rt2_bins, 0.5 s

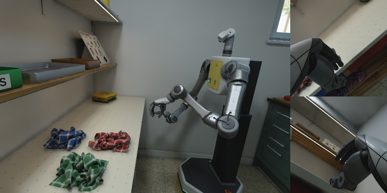R 582 -144 819, 100 -4 -7, 7 0 100, 42, tips 14 22 134, 25 80 135, 6 79 135, -11 80 132. L 567 219 903, 13 -3 -99, -97 20 -14, 26, tips 15 -30 134, 25 -72 136, 7 -72 135, -11 -72 132. Base. Camera 672 1265 1313, -2 -97 -26, -100 0 7

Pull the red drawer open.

0 128 128 103 128 128 128 152 128 128 128 128 128 128 128 128 128 128 128 128 128 128 129 128 128 128 191 128 128 128 128 128 128 128 128 128 128 128 128 128 128 128
